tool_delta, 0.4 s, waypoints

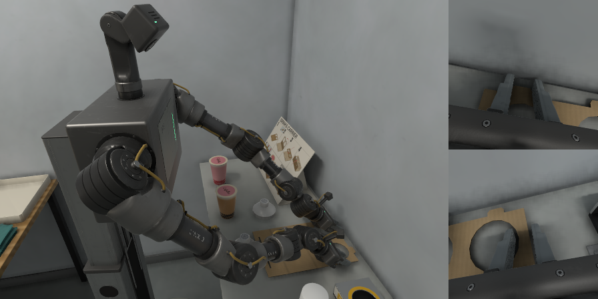R 393 841 708, 76 65 11, 15 -1 -99, 26. L 429 848 879, 76 64 12, 16 0 -99, 29. Base. Camera 863, -2 47 88, 100 4 0

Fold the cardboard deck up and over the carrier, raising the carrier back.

R492498472504499497500 L500500500500500500471 B500500500
